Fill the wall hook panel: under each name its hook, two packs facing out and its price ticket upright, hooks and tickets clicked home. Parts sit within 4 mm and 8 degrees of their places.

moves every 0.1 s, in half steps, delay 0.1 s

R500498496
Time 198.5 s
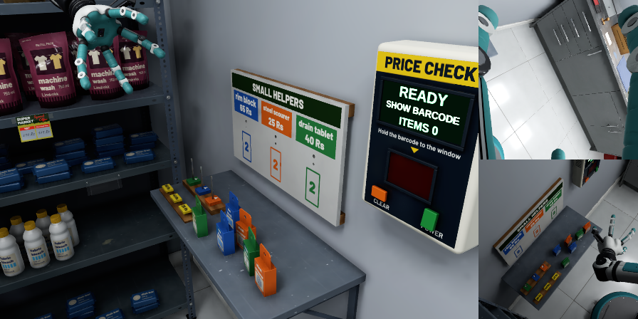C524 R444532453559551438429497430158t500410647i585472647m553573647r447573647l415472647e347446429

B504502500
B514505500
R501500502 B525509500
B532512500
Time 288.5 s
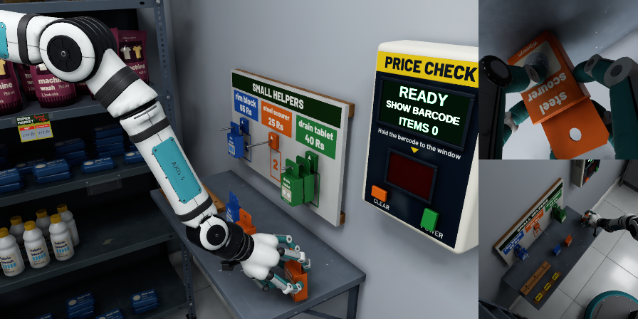C524 R530652430573563525560423520049t500468647i535490648m519526647r481527647l465489648e435524422

Rt500503498i491502497m498497498r503495498l509502497
Rt500506497i486503495m495493496r506492496l514504495
Rt500508497i484504494m494491496r507489495l516505495
Ri484504494r506491496l516504494
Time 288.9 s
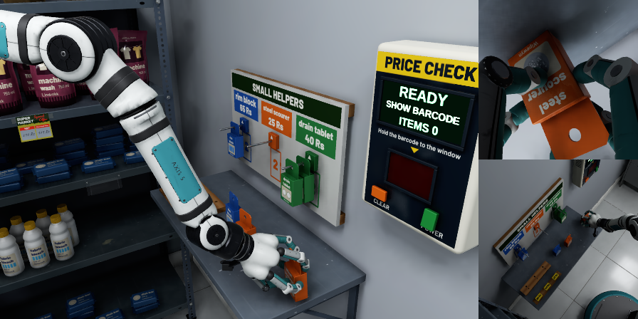C524 R530652430573563525560423520041t500471645i533490647m516523645r484523645l467490647e435523422

Ri484504494m497494498r503493497l516504494
Rl515504494
Ri485504494r502494498
hold
R497496499
R497486499
R498472501
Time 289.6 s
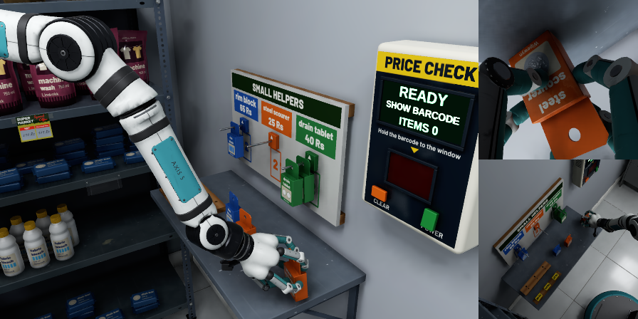C524 R530652430573564525560423520039t500471645i533490647m516522644r485522645l467490647e435523422

R499446503i484503494m499495499r501494498l516503494
R495426509500498500500
R488412523499496503500
R479408537499494503500
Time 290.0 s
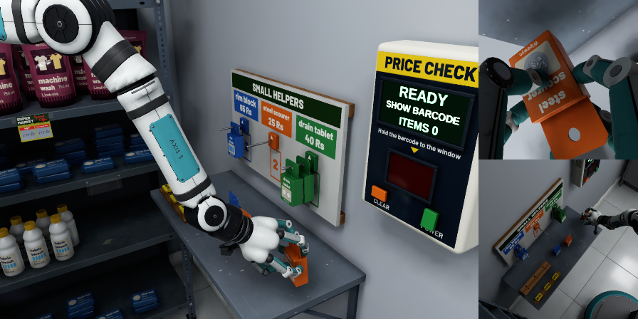C524 R529640432573564526560423521039t500471645i533490647m516522645r485522645l467489647e435512422

R471416554499494503500t500505498r500494499
R465430570499494503500
R459446581499494503500
R455460587499494503500
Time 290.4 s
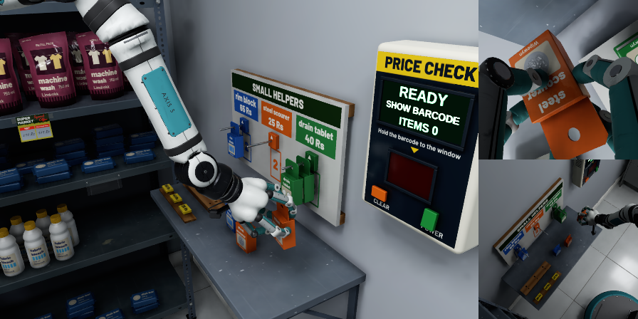C524 R523623445570565528561424524039t500471645i533490647m516522645r484522645l467489647e434492428

R455472592499494503500m500495499
R453480592499494503500
R451486593499494503500
R453490592499494503500
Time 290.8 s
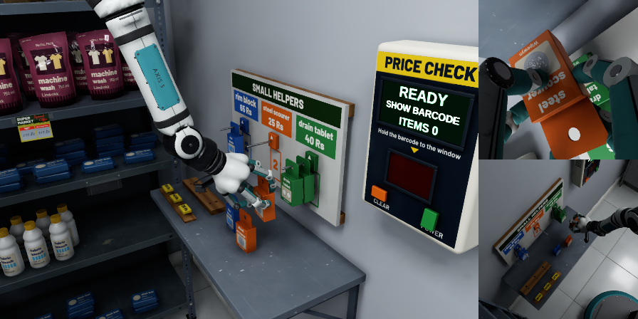C524 R511617468567568530561426528039t500471645i533490647m516522645r484522645l467489647e430481444

R454492594499494503500t500506498m501495499r499494499
R454492594499494503500
R456492594501494502500
R458492593502494504500
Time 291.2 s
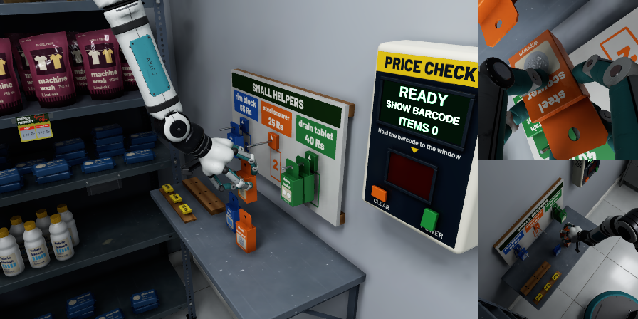C524 R503616486565569532562428531039t500471645i533490647m516522645r484522645l467489647e427478454

R466492587499494503500
R474492575499496503500
R486494552
R498496529
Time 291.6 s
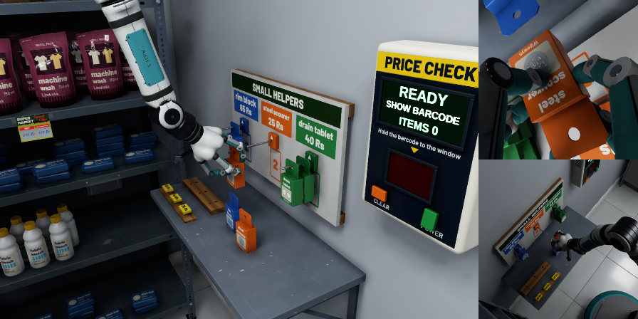C524 R496615504562570534562429533039t500471645i533490647m516522645r484522645l467489647e422476466

R501498513i483503493m501496499r498495499l516503493
hold
hold
hold
hold
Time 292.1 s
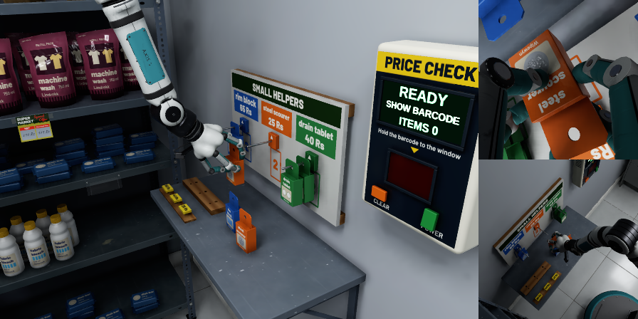C524 R496615507562570534562429533039t500471645i533490647m516522645r484522645l467489647e421477469

R500498496
hold
R500498496
hold
hold
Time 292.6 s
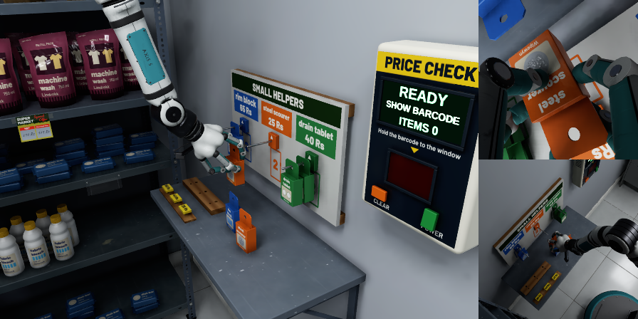C524 R496615507562570534562429533039t500471645i533490647m516522645r484522645l467489647e421477468

hold
R505498502500498500500
R516496506
R527496512
R531496515
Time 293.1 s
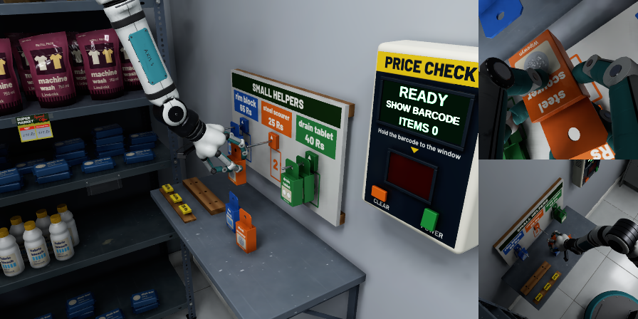C524 R498615508562570535562429534039t500471645i533490647m516522645r484522645l467489647e422477468

R534496518
R534496518
R538498518
R545498522
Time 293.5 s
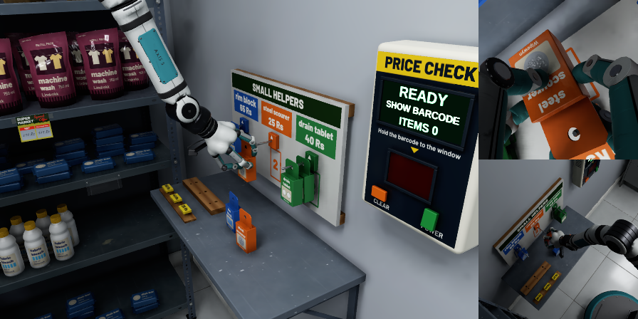C524 R506615512562571535562429534039t500471645i533490647m516522645r484522645l467489647e423481469

R545498524
R540498522
R528500514
R516502506
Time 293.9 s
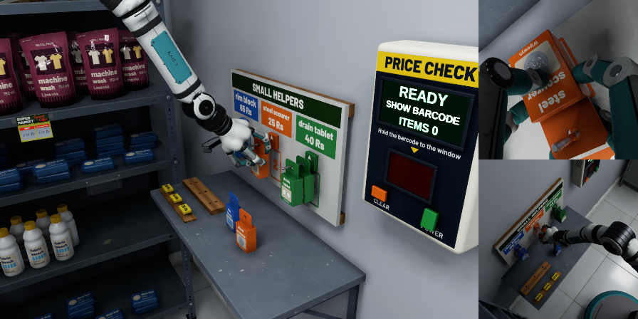C524 R516615517562571535562429534039t500471645i533490647m516522645r484522645l467489647e424486470

R505500502
hold
R499498498
hold
Rt500505498i487502495m501497500r499497499l513502495
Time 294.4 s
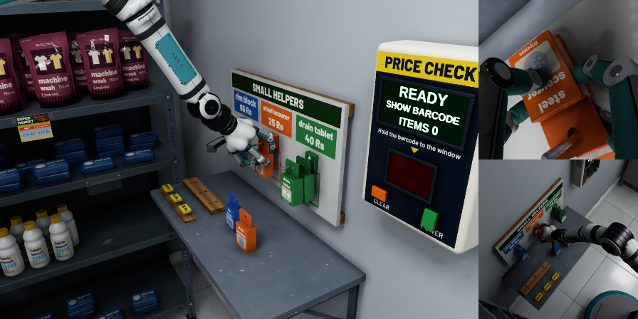C524 R518615518562570535562429534039t500471645i533490647m516522645r484522645l467489647e425488471

Rt500502500i495501499m500499500r500499500l504501499
R497498497t500499500i501500500m500501500r499500500l499500500
Rr499500500
R497500497t500499500m501501500r499501500
R494500496t500499500i500499500m502501500r499501500l500499500
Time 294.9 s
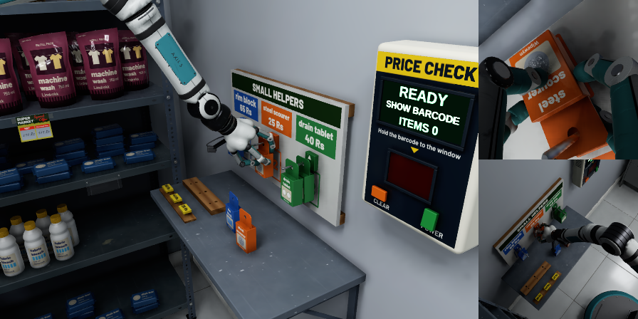C524 R518615518562570535562429534041t500470646i535489648m516523645r484523645l465489647e425488471

Rt500496500i503498500m503502500r497503500l498499500
R497498497t500492500i506497499m506507500r493508500l494497499
R497496497t500489501i509497499m510512501r490512501l491496499
R496488495t500487500i509497499m509512501r491512501l490496499
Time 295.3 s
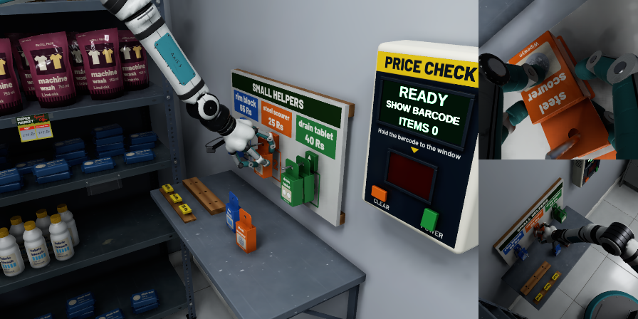C524 R517615518562571535562429534053t500465646i538488647m520528645r480528645l462488647e425488471

R493482494t500487501i510497500m508511501r492511501l490497500
R488472492t500488500i510497500m507510501r493510501l490497500
R483462492i507498500
R470460482i503499500l497499500
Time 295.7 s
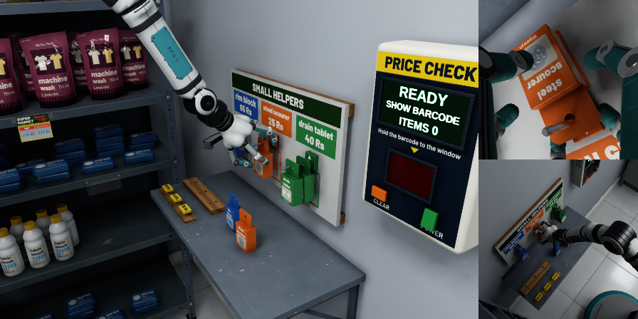C524 R515611517562570535562429534086t500449647i550484647m530541646r470541646l450483646e424484470

R457462471499498498500t500498500
R443476450
R438494433501498497500
R444518422
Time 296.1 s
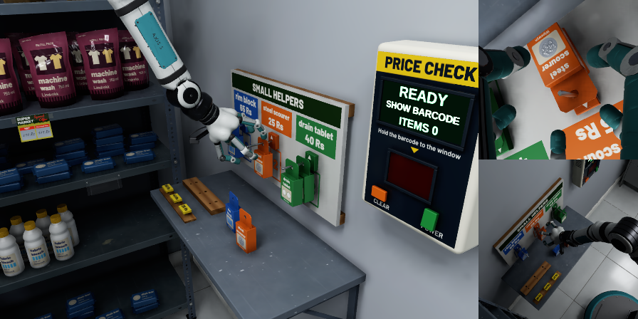C524 R505605508562570535561428535092t500446646i551484647m532543647r468544647l448483646e420473467

R451538419501496497500
R459550420503496497500
R463556420503496497500
R466560421
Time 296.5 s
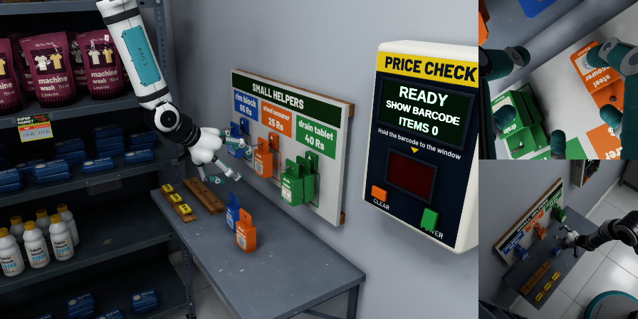C524 R495613491563568538558426535092t500446646i551484647m532544647r468544647l448483646e423473459

R468562422501498497500
R475568428503498497500
R483574436503496497500
R499574452
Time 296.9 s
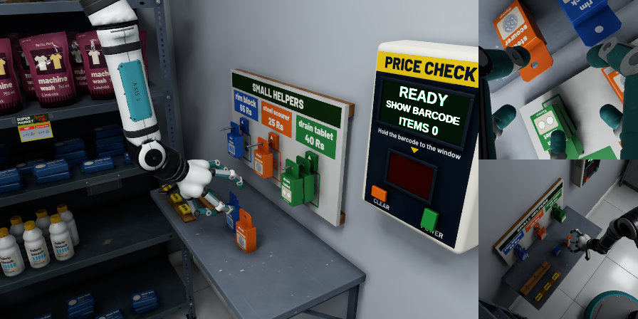C524 R489628475564566540556425535092t500446646i551483647m532544647r468544647l448483646e431485448

R510566472501498497500
R514544492
R512524503
R507508506
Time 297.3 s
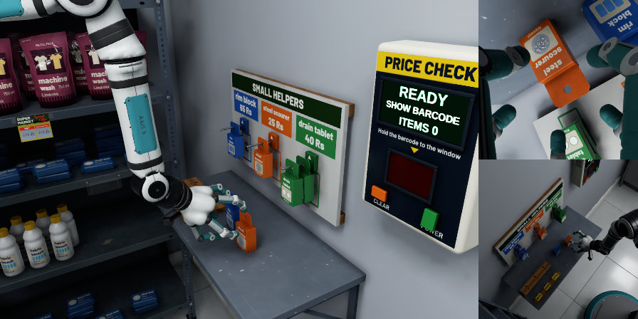C524 R492641470564564542554423535092t500446646i551483647m532544647r468544647l448483646e435499442

R501500502
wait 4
R498498501
hold
R498498501
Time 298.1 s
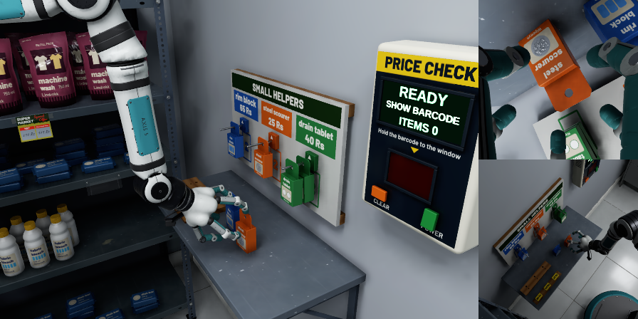C524 R492642471564565542554424535092t500446646i551483647m532544647r468544647l448483646e435501443

hold
hold
R503504503
R512512508
R522524516
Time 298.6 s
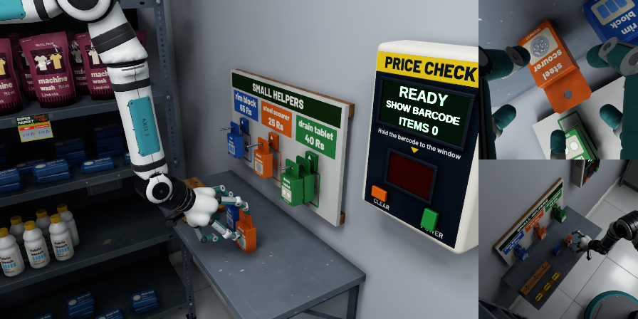C524 R493643471564564542554424535092t500446646i551483647m532544647r468544647l448483646e435501443

R531532521500502500500
R531532521
R528526518t500502500i498500500m499499500r501499500l502501500
R521518513t500505500i495501500m497496500r503496500l505502500
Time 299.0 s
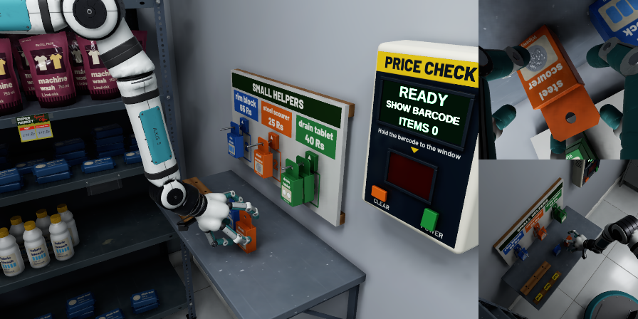C524 R500650476564565541554424535092t500446646i551483647m532544647r468544647l448483646e435509446

R512512508
Rt500502500l503501500
R500500500t500506499i492503499m495493499r505493499l508503499
Rt500502500i498501500m498498500r502498500l502501500
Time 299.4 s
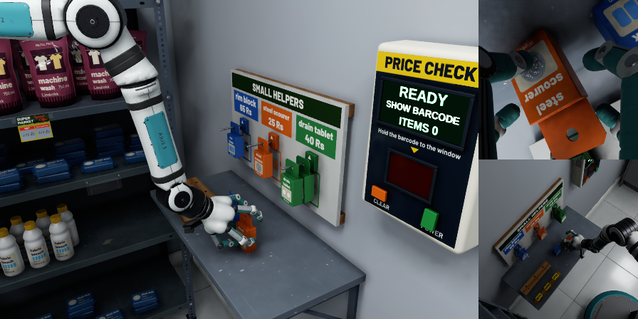C524 R503652478564565541555424535083t500450646i547484647m529540647r471540647l453485646e435513448

Rt500505500i496502500m497496500r503496500l504501500
Rt500506500i495502500m497496500r503496500l505502500
Rt500510500i491503500m495493500r505493500l509503500
Rt500511500i489503500m494491500r506491500l511503500
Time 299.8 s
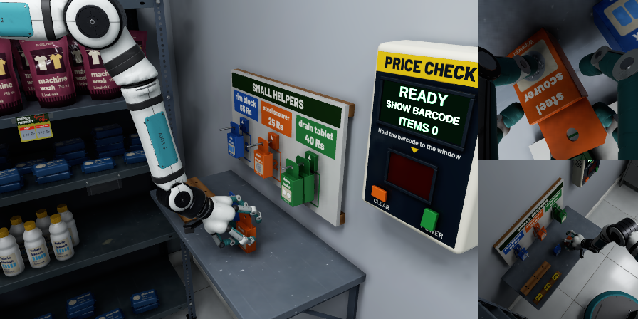C524 R503652478564565541554424535070t500457646i541487646m525535646r475535646l459487646e435514448

Rt500511500i489503500m493491500r507491500l511503500
Rt500501500i498500500m499499500r501498500l501500500
Rt500501499i495502498m497497498r503497498l505501498
Rt500503498i490503496m496494497r504494497l510503496
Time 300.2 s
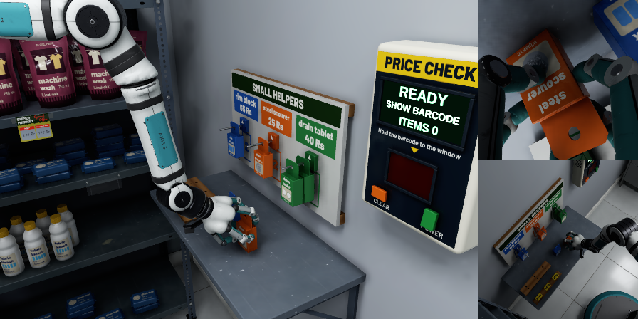C524 R503652478564565541554424535052t500466646i534489647m520528646r480527646l465489647e435513448

Rt500506497i488503495m494492496r506492496l512503495
Rt500505498r504494497l511503496
Rm498496498r502497498
Ri489503496m499498499r501498499l511503496
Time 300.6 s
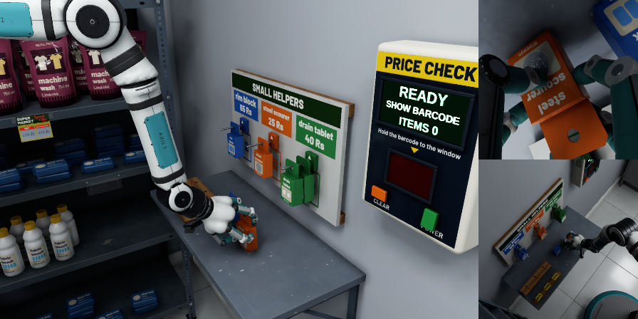C524 R503652478564565541554424535040t500470644i533490646m516523644r484522643l466490646e435514448

hold
Rr500498500
R497496499t500501500m499497499
R497486499
R497472499
R498450501
R499428503498502501500
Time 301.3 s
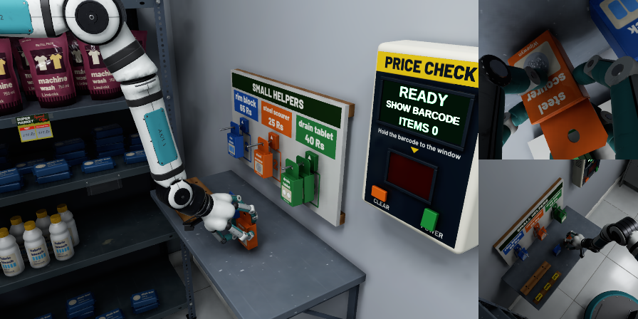C524 R503649478564565541554424535041t500470644i533490646m516523644r484522644l466490646e435511448

R495410509499502503500
R490400517499502503500m500497500
R487402534497504503500
R481414552497504503500
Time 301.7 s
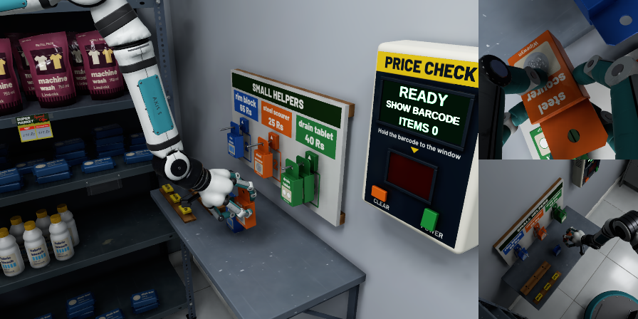C524 R502631480564566539556425535041t500470644i533490646m516523644r484522644l466490646e432492449

R475438572497502503500m500497499l512502496
R470460585499502503500
R477476587499504503500r499498500
R485484576
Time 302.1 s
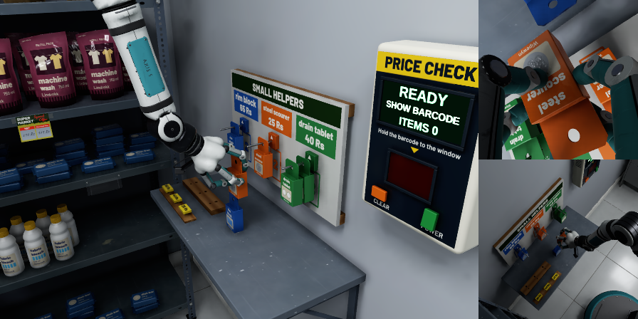C524 R497617494563568537559427535041t500470644i533490646m516523644r484522644l466490646e425478461

R496490552
R505494526501500502500l512503496
R506498508
R503498501500500500500
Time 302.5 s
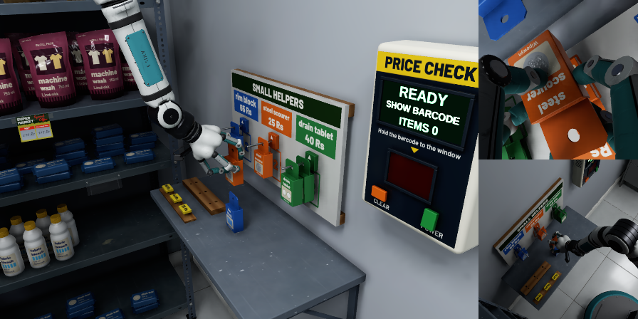C524 R496615507563569535560428534041t500470644i533490646m516523644r484522644l466489646e421477468

hold
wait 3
R498498496
hold
R500498496
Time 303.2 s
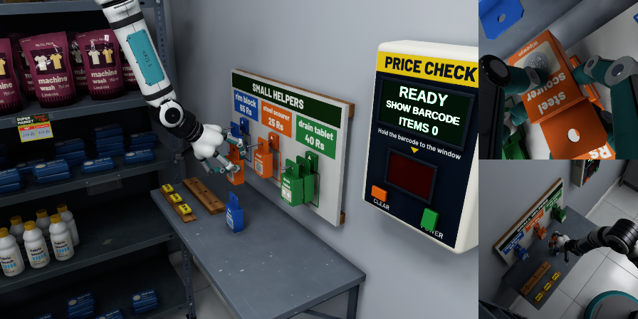C524 R496615507563569535560428534041t500470644i533490646m516523644r484522644l466489646e421477469

hold
hold
hold
R505498502
R516498506
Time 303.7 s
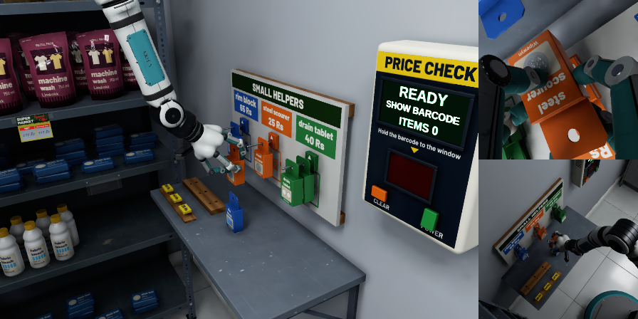C524 R497615507563569535560428534041t500470644i533490646m516523644r484522644l466489646e422477468

R524498511
R531496515
R534496518r499498500
R534498518m501497499l512503495
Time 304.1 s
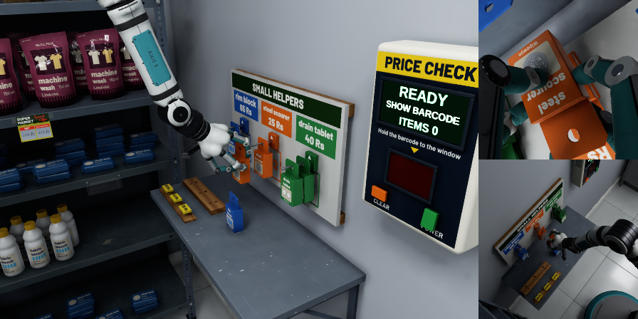C524 R503615510563569535560428534041t500470644i533490646m516523644r484522644l466489646e422480469

R536498517
R538498516
R527500512
R515502509
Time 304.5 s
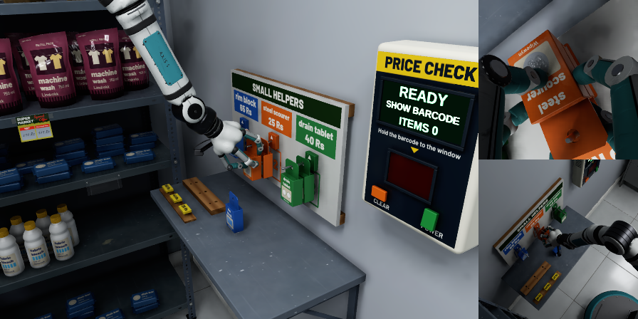C524 R510615514563569535560428534041t500470644i533490646m516523644r484522644l466490646e424484470

R506500504
hold
Rm501497500
hold
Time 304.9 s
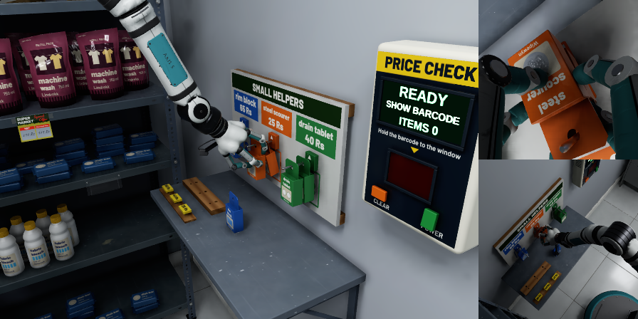C524 R512616515563569535560428534041t500470644i533490646m516523644r484522644l466490646e424485470

Ri491502497m500498500r499499500l509502497
Rt500501500i497501499m500499500l503501499
Rt500499500i501500500m500500499r500501500l499500500
Rm501501500
Rt500498500r499501500
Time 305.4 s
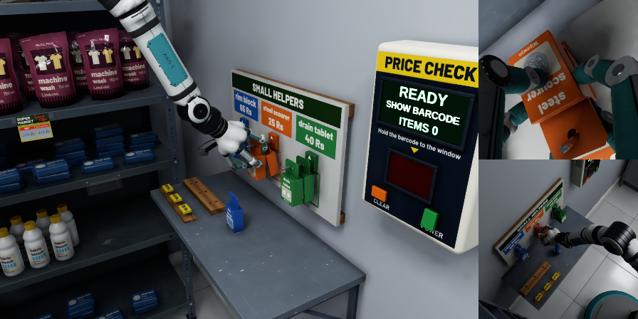C524 R512616515563569535560428534042t500470644i534490646m516523644r484523644l465490646e424485470

Ri501499500m501501500l499499500
Rt500497500i503499500m503503500r497503500l497499500
Rt500492501i507497500m507509502r492509502l493497500
Rt500488501i509496500m509512502r488515502l491496500
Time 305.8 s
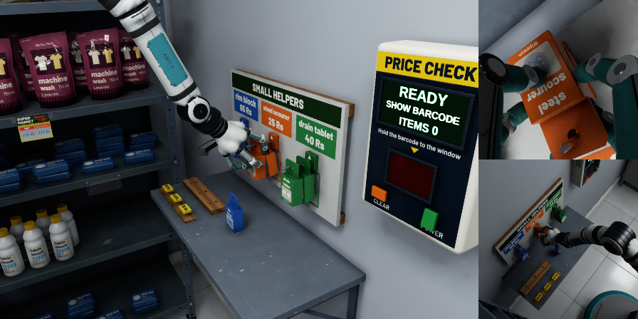C524 R512616515563569535560428534045t500468644i536490646m517524644r483524644l463489646e424485470

Rt500488501m508511502r491512502l492497500
Rt500492501l496498500
Ri502499500m503504501r498503501
Rt500498501
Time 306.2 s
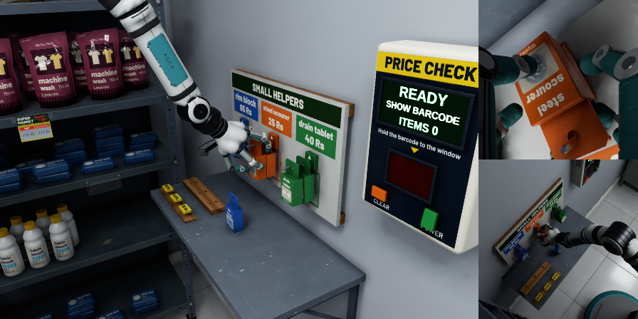C524 R512616515563569535560428534075t500455646i544486646m526536646r473537646l455486646e424485470

R496492495
R491484493t500497500i502499500m502502500r499502500l498500500
R485474491t500494500i506498500m504505500r497504500l495498500
R483464490t500494500i506498500m504505500r496505500l494498500
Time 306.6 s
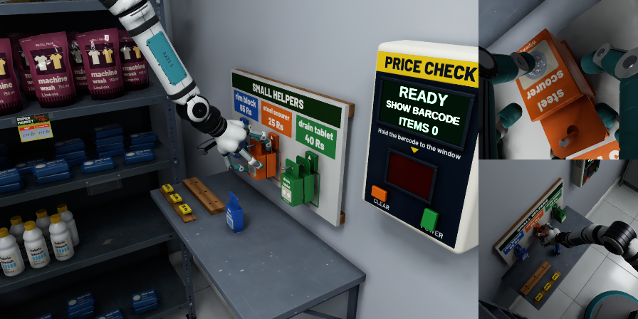C524 R511614515563569535560428534079t500452647i545486646m528538646r472538646l455485646e423484470

R477464486m503504500r497504500
R468470481
R459490476499500498500
R452514471501502497500
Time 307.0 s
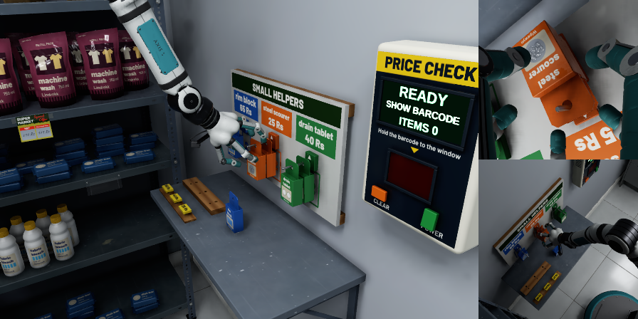C524 R506607512563569535560428534090t500447647i550484646m531543646r469543646l449483646e421475468

R449540468
R445556465501502497500
R445568465503504497500
R448572466503504497500
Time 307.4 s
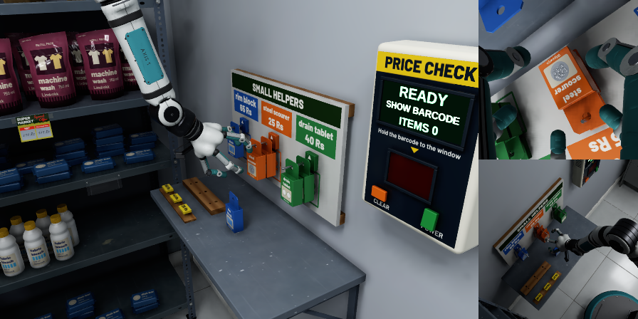C524 R495615505565568535560427533091t500447647i551484646m532543646r468543646l449483646e421477468

R451574467503502497500
R456574469503502497500
R468570477501504497500
R481560486501502497500
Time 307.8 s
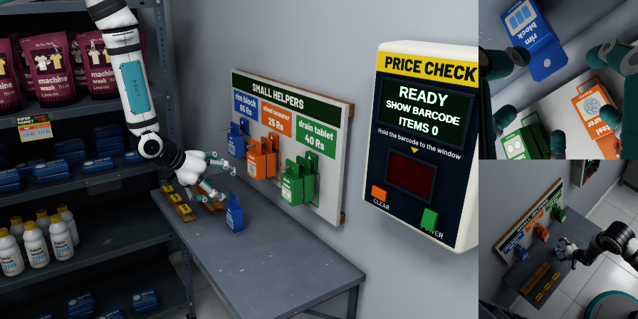C524 R485632498567566535558425530091t500447647i551484646m532543646r468543646l449483646e426490469

R496540495
R504522498
R504508500500502500500
hold
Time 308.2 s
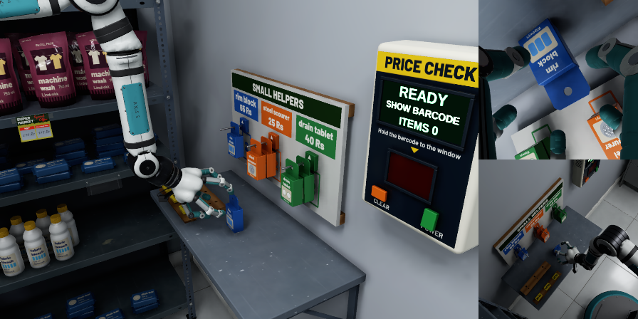C524 R483641497568565534558424529091t500447647i551484646m532543646r468543646l449483646e428500470

hold
hold
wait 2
R500498500
hold
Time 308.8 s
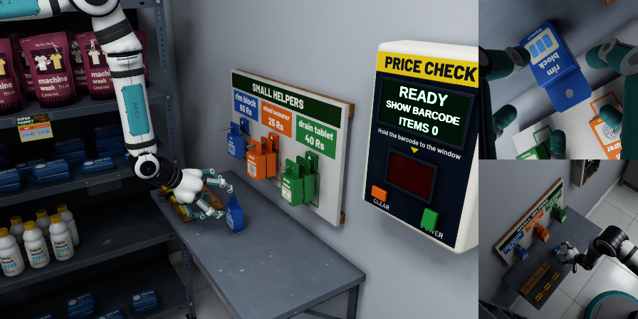C524 R484642497568565534558424529091t500447647i551484646m532543646r468543646l449483646e428500470

hold
hold
R505504502
R513512505500498500500
R524524511
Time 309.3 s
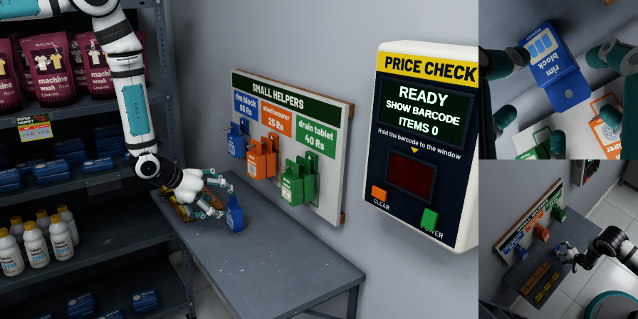C524 R484642498568565534558424529091t500447647i551484646m532543646r468543646l449483646e428501470

R535532515
R535532515
R530526513t500502500i498500500m499499500r501499500l501501500
R522518510t500505500i496501500m497496500r503496500l505502500
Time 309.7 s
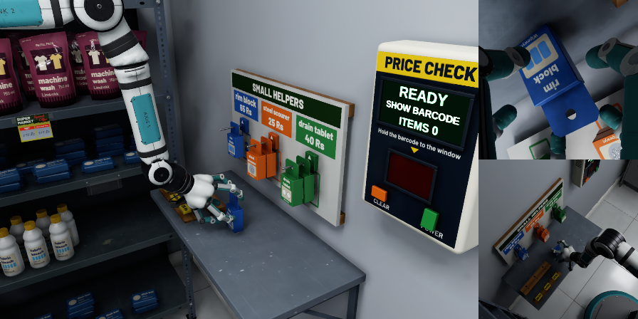C524 R491649501568565534558424529091t500447647i551484646m532543646r468543646l449483646e428509470

R511512506t500504500i495502500
R505504502t500501500i499500500m499500500r501500500l501500500
Rt500501500i499501500m499499500r501499500l501500500
hold
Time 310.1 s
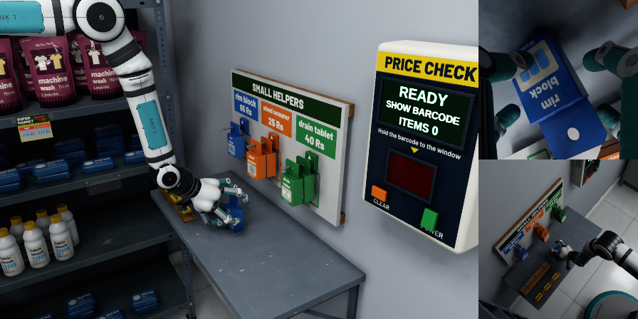C524 R495652503568565534558424529083t500450647i547485646m529540646r471540646l453485646e428513471

Rt500502500i499501500
Rt500505500i495501500m498496500r503496500l504501500
Rt500508500i492502500m496494500r504494500l508502500
Rt500510500i490503500m494491500r506491500l510503500
Rt500511500i489504500m493491500r507491500l511504500
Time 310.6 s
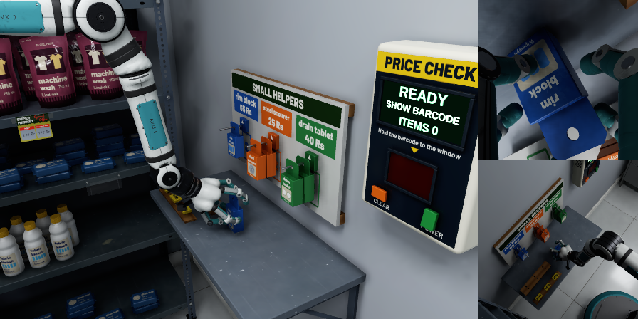C524 R495652503568565534558424529069t500458647i540487646m526535646r475535646l459486646e428513471

Rt500511500i489504500m493491500r507491500l511504500
Rt500505500i490503500m494491500r506491500l510504500
Rt500505500i500499500m497496500r503496500l499500500
Rt500502500i497500499l502500499
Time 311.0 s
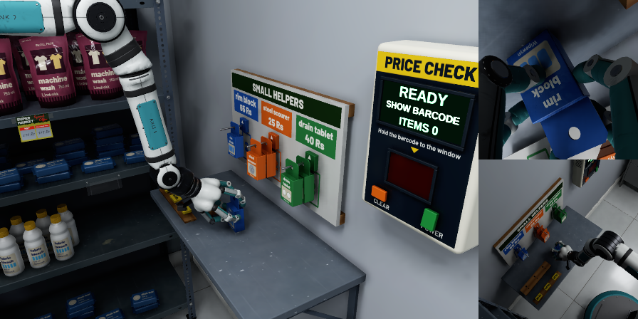C524 R495652503568565534558424529049t500467647i534490648m519526647r481526647l465490647e428513471

Rt500504498i493502497m498497498r502497498l507501497
Rt500506497i487504495m495493496r505493496l513503495
Rt500508496i485504494m493491495r507491495l516504494
Rt500506498i485504495m495493497r505493497l515504495
